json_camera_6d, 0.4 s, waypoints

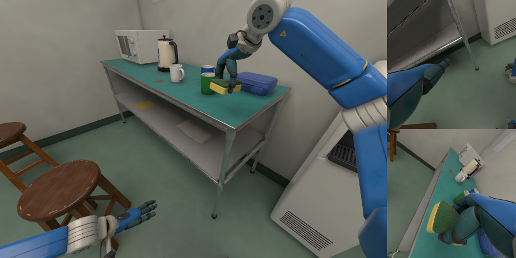R 110 -151 483, 2 80 60, -38 -55 74, 47, tips 16 14 125, 21 74 125, 4 77 126. L -214 399 546, 15 84 52, -45 53 -72, 28, tips 55 -104 75, 26 -141 101, 4 -153 102. Base. Head -8 36. Camera 1082, 0 -81 -59
{"right": {"position": [0.110, -0.151, 0.483], "rotation": [-0.923, 0.249, -0.294, -0.385, -0.552, 0.740], "gripper": 0.047, "thumb": [0.016, 0.014, 0.125], "index": [0.021, 0.074, 0.125], "middle": [0.004, 0.077, 0.126]}, "left": {"position": [-0.214, 0.399, 0.546], "rotation": [0.879, 0.123, -0.460, -0.451, 0.526, -0.721], "gripper": 0.028, "thumb": [0.055, -0.104, 0.075], "index": [0.026, -0.141, 0.101], "middle": [0.004, -0.153, 0.102]}, "base": [0.000, 0.000, 0.000], "head": [-0.138, 0.628]}

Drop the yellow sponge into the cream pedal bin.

{"right": {"position": [0.106, -0.145, 0.469], "rotation": [-0.923, 0.229, -0.310, -0.386, -0.546, 0.743], "gripper": 0.029, "thumb": [0.016, 0.023, 0.124], "index": [0.021, 0.070, 0.124], "middle": [0.005, 0.072, 0.125]}, "left": {"position": [-0.214, 0.399, 0.546], "rotation": [0.879, 0.122, -0.460, -0.451, 0.526, -0.721], "gripper": 0.028, "thumb": [0.055, -0.104, 0.075], "index": [0.027, -0.144, 0.097], "middle": [0.004, -0.153, 0.102]}, "base": [0.000, 0.000, 0.000], "head": [-0.137, 0.628]}
